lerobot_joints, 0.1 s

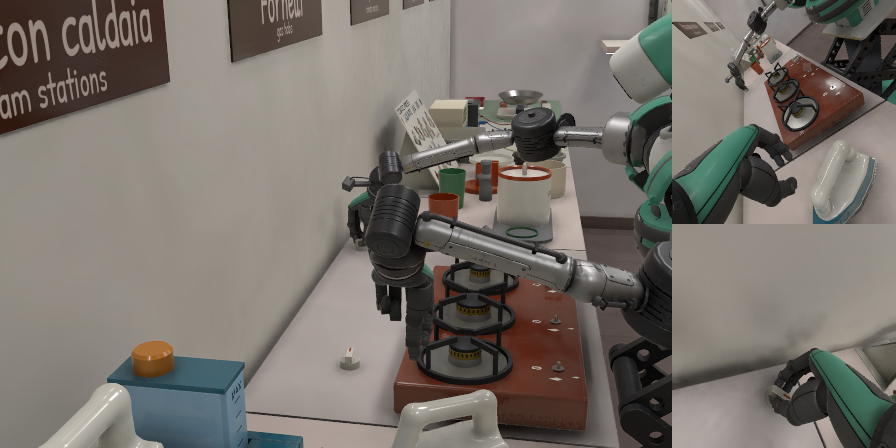R joints 101 37 -112 45 -110 55 -112, 721 -433 27, 0 0 -100, 69 -73 0, 11, tips 15 34 125, 24 60 125, 6 60 125, -10 40 66, -22 39 60. L joints 75 75 -42 72 115 -108 -84, 461 464 193, 1 -1 -100, -3 100 -1, 23, tips 15 -28 125, 24 -66 126, 6 -65 125, -10 -40 66, -22 -39 60. Torso joints 184. Base. Camera 327 1400 644, 23 -93 -29, -97 -23 -3
{"right_j1.pos": 101.1, "right_j2.pos": 36.5, "right_j3.pos": -111.7, "right_j4.pos": 44.7, "right_j5.pos": -109.9, "right_j6.pos": 55.3, "right_j7.pos": -111.5, "right_grip.pos": 11, "right_thumb_x.pos": 15.2, "right_thumb_y.pos": 34.1, "right_thumb_z.pos": 124.5, "right_index_x.pos": 23.9, "right_index_y.pos": 59.6, "right_index_z.pos": 125.4, "right_middle_x.pos": 6.1, "right_middle_y.pos": 59.8, "right_middle_z.pos": 125.2, "right_ring_x.pos": -9.9, "right_ring_y.pos": 40.3, "right_ring_z.pos": 66.4, "right_little_x.pos": -21.5, "right_little_y.pos": 39.3, "right_little_z.pos": 59.7, "left_j1.pos": 74.6, "left_j2.pos": 74.5, "left_j3.pos": -41.8, "left_j4.pos": 71.6, "left_j5.pos": 115.3, "left_j6.pos": -107.8, "left_j7.pos": -83.6, "left_grip.pos": 23, "left_thumb_x.pos": 14.8, "left_thumb_y.pos": -28.1, "left_thumb_z.pos": 124.5, "left_index_x.pos": 24.0, "left_index_y.pos": -65.9, "left_index_z.pos": 125.7, "left_middle_x.pos": 5.9, "left_middle_y.pos": -65.5, "left_middle_z.pos": 125.4, "left_ring_x.pos": -9.7, "left_ring_y.pos": -40.4, "left_ring_z.pos": 65.9, "left_little_x.pos": -21.7, "left_little_y.pos": -39.3, "left_little_z.pos": 59.5, "t1.pos": 183.5, "forward.pos": 0.0, "left.pos": 0.0, "turn_left.pos": 0.0}

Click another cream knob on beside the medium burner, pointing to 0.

{"right_j1.pos": 101.0, "right_j2.pos": 36.5, "right_j3.pos": -111.7, "right_j4.pos": 44.6, "right_j5.pos": -109.8, "right_j6.pos": 55.3, "right_j7.pos": -111.6, "right_grip.pos": 0, "right_thumb_x.pos": 15.2, "right_thumb_y.pos": 33.1, "right_thumb_z.pos": 124.5, "right_index_x.pos": 23.9, "right_index_y.pos": 58.6, "right_index_z.pos": 125.4, "right_middle_x.pos": 6.1, "right_middle_y.pos": 57.8, "right_middle_z.pos": 125.2, "right_ring_x.pos": -10.0, "right_ring_y.pos": 39.7, "right_ring_z.pos": 65.9, "right_little_x.pos": -21.1, "right_little_y.pos": 38.5, "right_little_z.pos": 59.6, "left_j1.pos": 74.6, "left_j2.pos": 74.5, "left_j3.pos": -41.8, "left_j4.pos": 71.6, "left_j5.pos": 115.3, "left_j6.pos": -107.8, "left_j7.pos": -83.6, "left_grip.pos": 24, "left_thumb_x.pos": 14.8, "left_thumb_y.pos": -27.7, "left_thumb_z.pos": 124.6, "left_index_x.pos": 23.9, "left_index_y.pos": -66.0, "left_index_z.pos": 125.6, "left_middle_x.pos": 5.9, "left_middle_y.pos": -65.2, "left_middle_z.pos": 125.4, "left_ring_x.pos": -9.8, "left_ring_y.pos": -40.6, "left_ring_z.pos": 65.1, "left_little_x.pos": -21.6, "left_little_y.pos": -39.6, "left_little_z.pos": 59.4, "t1.pos": 183.5, "forward.pos": 0.0, "left.pos": 0.1, "turn_left.pos": 0.0}
